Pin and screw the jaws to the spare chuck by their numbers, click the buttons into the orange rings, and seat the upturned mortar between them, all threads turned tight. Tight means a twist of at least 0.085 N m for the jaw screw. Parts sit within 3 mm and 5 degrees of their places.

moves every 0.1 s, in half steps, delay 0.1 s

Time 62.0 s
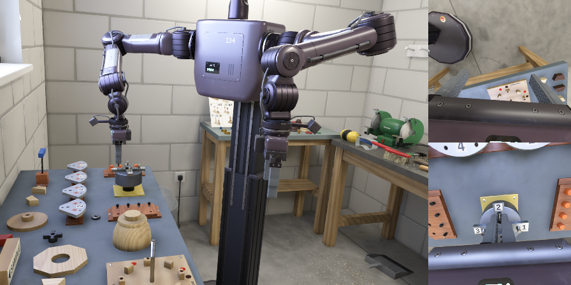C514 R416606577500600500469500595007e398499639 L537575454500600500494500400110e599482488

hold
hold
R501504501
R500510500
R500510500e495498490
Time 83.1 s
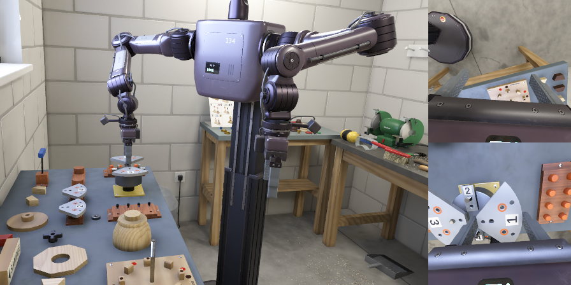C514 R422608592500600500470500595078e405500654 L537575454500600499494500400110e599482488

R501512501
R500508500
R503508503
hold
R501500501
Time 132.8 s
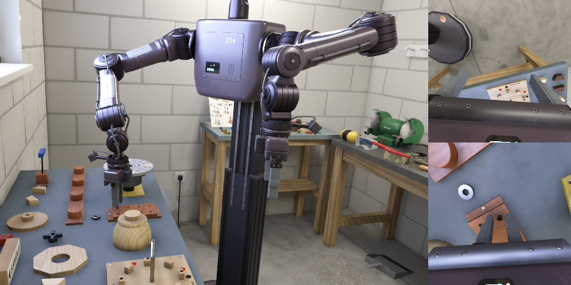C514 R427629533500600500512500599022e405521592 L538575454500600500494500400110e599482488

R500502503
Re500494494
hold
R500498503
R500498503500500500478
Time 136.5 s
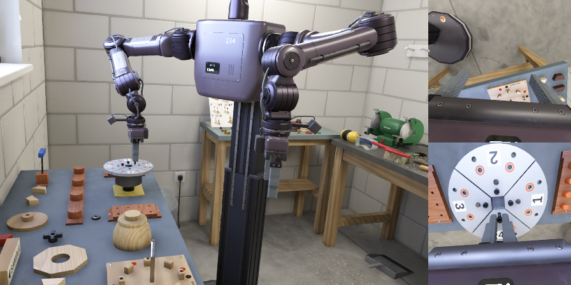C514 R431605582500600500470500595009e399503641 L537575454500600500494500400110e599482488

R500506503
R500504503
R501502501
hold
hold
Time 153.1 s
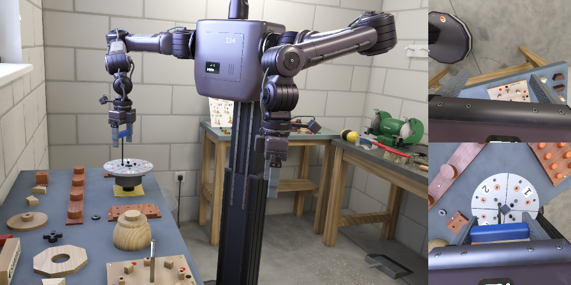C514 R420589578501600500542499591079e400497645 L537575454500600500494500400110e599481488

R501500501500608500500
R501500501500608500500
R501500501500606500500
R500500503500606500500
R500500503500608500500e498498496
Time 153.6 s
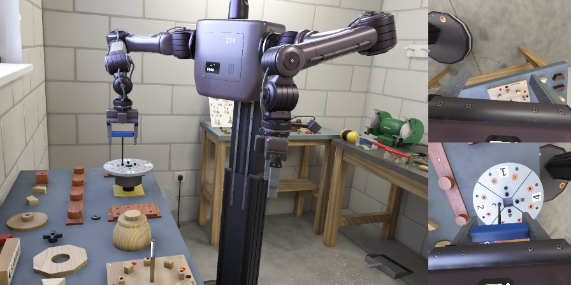C514 R420589578501600500600499501079e401498646 L537575454500600500494500400110e599481488

R501500501500610500500
R501500501500608500500
R500500503500604500500
R500500503500586500500
R500500503500560500500
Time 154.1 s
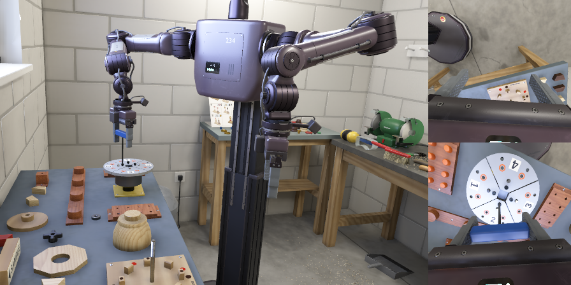C514 R420589578500600500563500422079e401498646 L537575454500600500494500400110e599481488

R500498503500532500500
R500494503
R501490501500490500500
R501486501500474500500
R501490501499462501500
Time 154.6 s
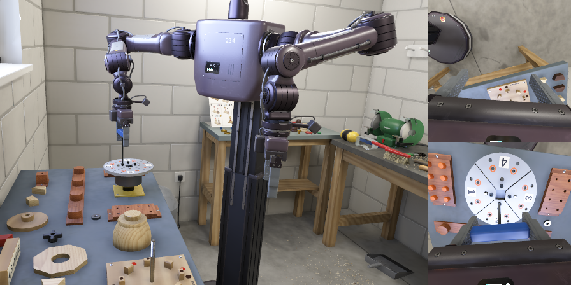C514 R420587578501600500554499416079e401498646 L537575454500600499494500400110e599481488

R501496501499448501500e497494495
R500500503500426500500
R500498503500406500500
R502500504500398500500
R501500501500396500500
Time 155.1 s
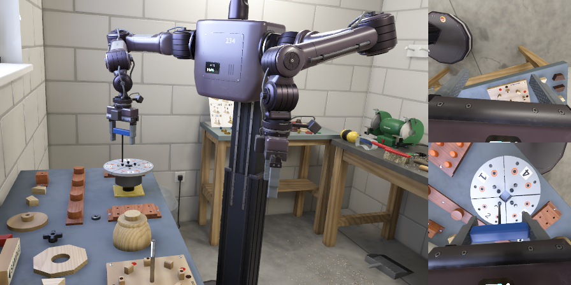C514 R420587578501600500594499465079e401497646 L537575454500600500494500400110e599482488

R501498501500396500500
R501498501499394501500
R501500501499394501500e497496495
R500500503500394500500
R500498503500394500500
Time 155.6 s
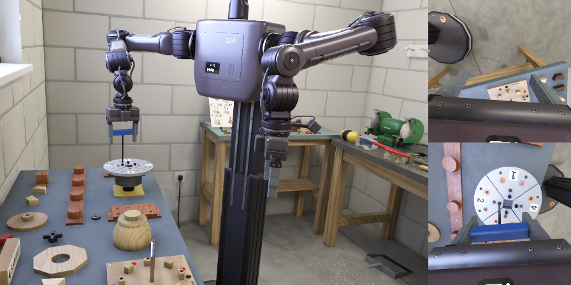C514 R420587578500600500580500560079e401497646 L537575454500600499494499400110e599482488

R503498503500396500500
R501498501499396501500
R500498503499394501500e498494493
R500500503500394500500
R501498501500394500500
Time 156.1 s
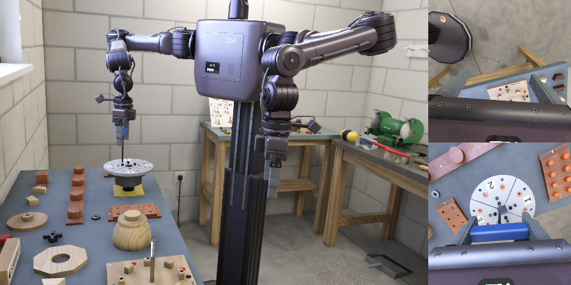C514 R420587578500600500492500600079e401497646 L537575454500600499494499400110e599481488

R500500503500394500500
R500500503500394500500
R501498501500396500500
R501498501500396500500
R501498501500394500500
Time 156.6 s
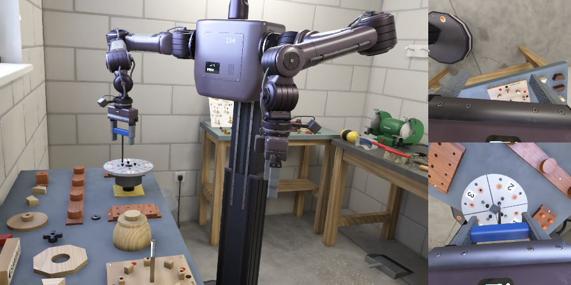C514 R420587578500600501407500537079e400497645 L537575454500600500494500400110e599481488

R501498501500396500500e496494496
R500500503500396500500
R500500503499394499500
R500498503499394499500
R501498501500398500500
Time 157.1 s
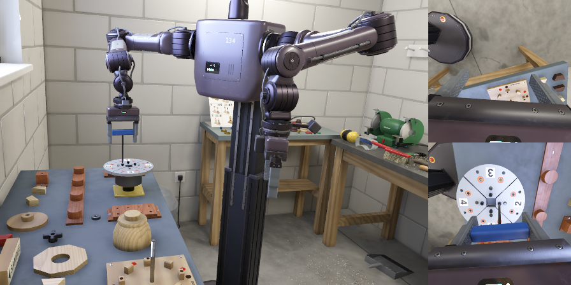C514 R420587578500600500413500450079e401496646 L537575454500600500494500400110e599481488

R503500503500418500500
R501502501500440500500
R500504503500468500500
R500506503
R500506503
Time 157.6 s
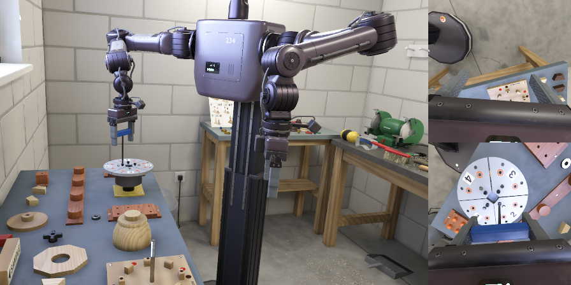C514 R420588578500600500454500411079e401497646 L537575454500600500494500400110e599481488

R501506501499500501500
hold
hold
hold
R500500503500522500500e497494492
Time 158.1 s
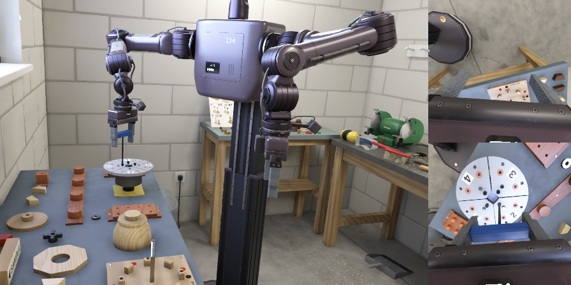C514 R420589578499600500454499411079e401497646 L538575454500600499494499400110e599481488

R500500503500548500500
R500500503500576500500
R500500503500596500500
R500500503500606500500
R500500503500608500500
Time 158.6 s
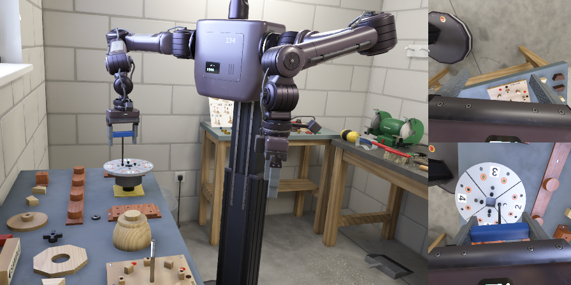C514 R420589578500600500406500466079e400497645 L538575454500600500494500400110e599481488

R500500503500608500500
R500500503500606500500e497496492
R501500501500608500500
R501500501500608500500
R501500501500608500500
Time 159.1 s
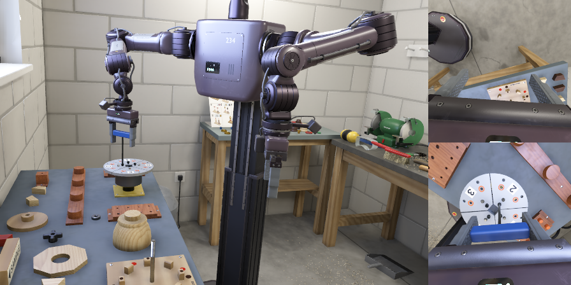C514 R420589578500600500422500563079e400497645 L538575454500600499494499400110e599481488

R500500503500608500500
R500500503500606500500
R501500501500606500500
R501500501500608500500
R501500501500608500500e497498495
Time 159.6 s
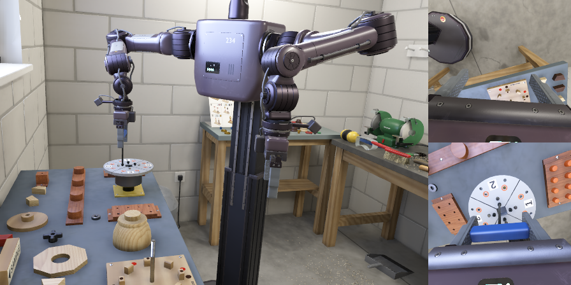C514 R420589578500600500513500599079e401498645 L538575454500600499494499400110e599481488

R501500501500608500500
R501500501500608500500
R500500503500608500500
R500500503500608500500
R500500503500608500500
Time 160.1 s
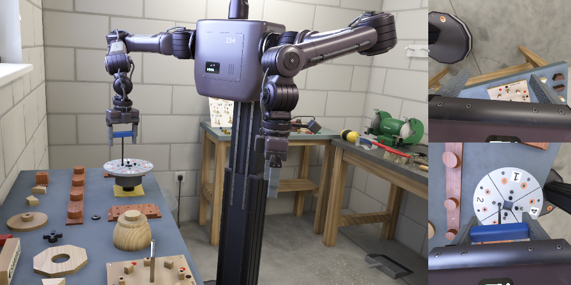C514 R420589578500600500587500549079e401498645 L538575454500600500494500400110e599481488

R500500503500606500500e497496497
R500500503500606500500
R501500501500606500500
R501500501500608500500
R500500503500604500500
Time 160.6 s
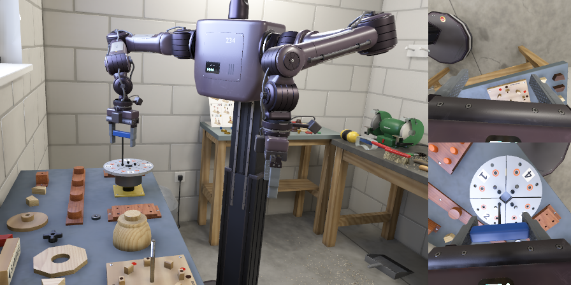C514 R420589578500600500582500442079e401498646 L538575454500600499494499400110e599481488

R500500503500584500500
R500500503500560500500
R500498503500532500500
R500494503
R501490501500490500500
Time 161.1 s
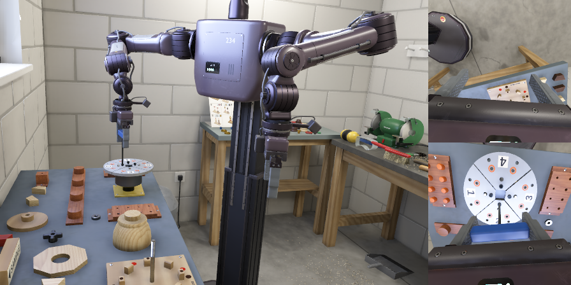C514 R420589578500600500546499411079e401498646 L538575454500600500494500400110e599481488

R501486501499476501500
R501492501499462501500
R501496501500448500500e497496492
R501498501500426500500
R501498501500406500500
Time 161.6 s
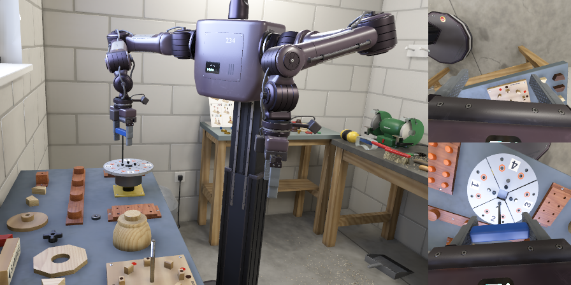C514 R420587578500600499574499433079e401498646 L538575454500600499494499400110e599481488

R502500504500398500500
R500500503500396500500
R500498503499394501500e498494490
R501498501499394501500
R501498501500396500500
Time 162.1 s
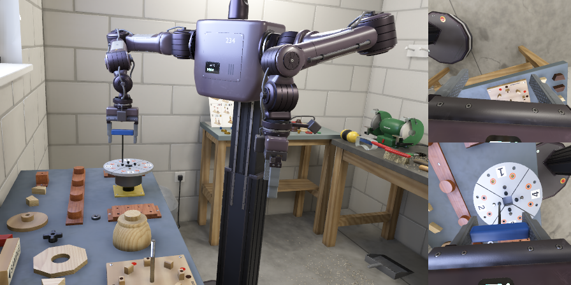C514 R420587578500600499594500534079e401497646 L537575454500600499494499400110e599481488

R502500504501396501500
R500500503500394500500
R501498501500394500500
R501498501499394501500
R500500503499394501500
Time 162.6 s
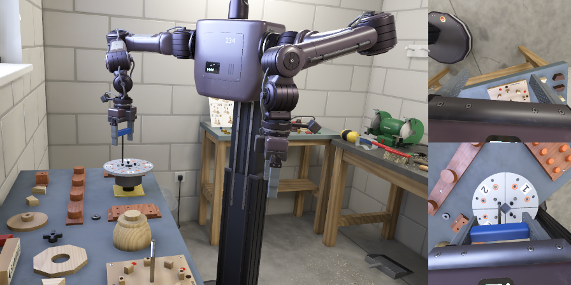C514 R420587578500600500531499595079e401497646 L537575454500600500494500400110e599481488

R500500503500396500500e497496495
R501498501500396500500
R501498501500394500500
R500500503500394500500
R500498503500396500500
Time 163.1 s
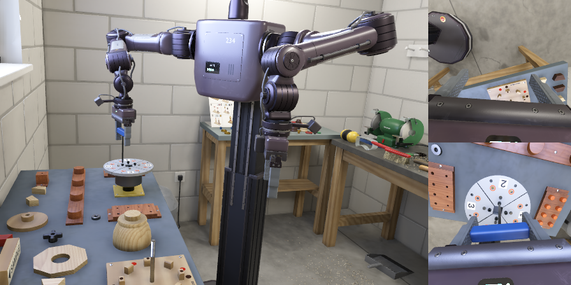C514 R420587578500600500429500570079e401497645 L537575454500600500494500400110e599481488

R501498501500396500500
R501498501500394500500e496494496
R500500503500394500500
R501498501500394500500
R500500503500396500500
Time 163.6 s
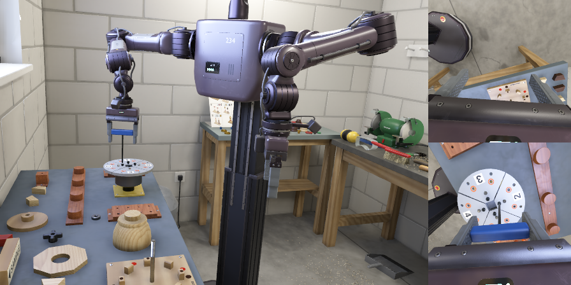C514 R420587578499600500401500487079e400496645 L537575454500600499494499400110e599481488

R500500503500396500500
R501498501500398500500
R501498501500416500500
R501502501500440500500e495494493
R500506503500468500500
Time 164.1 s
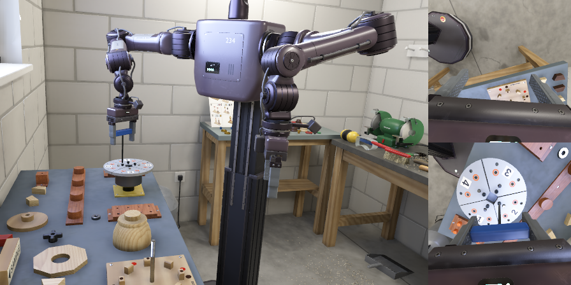C514 R420587578499600500447500415079e401497646 L537575454500600499494500400110e599481488

R500506503
R503506503
R501506501
hold
R500500503
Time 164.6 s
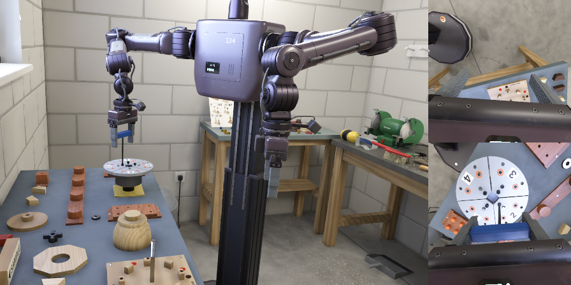C514 R420589578500600500455500411079e400496645 L538575454500600499494499400110e599481488

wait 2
R500500503500522500500
R500500503500548500500
R500500503500576500500
R500500503500598500500
R500500503500606500500
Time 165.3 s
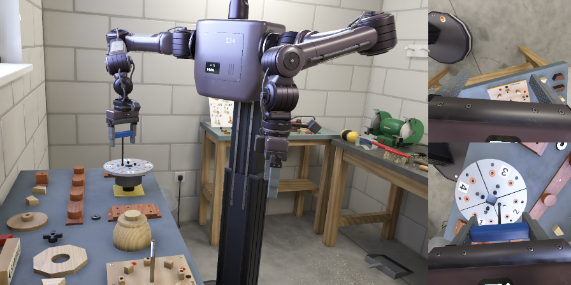C514 R420589578500600500421500439079e400497645 L538575454500600500494500400110e599482488

R500500503500606500500
R501500501500608500500
R501500501500608500500e497498492
R501500501500606500500
R501500501500606500500
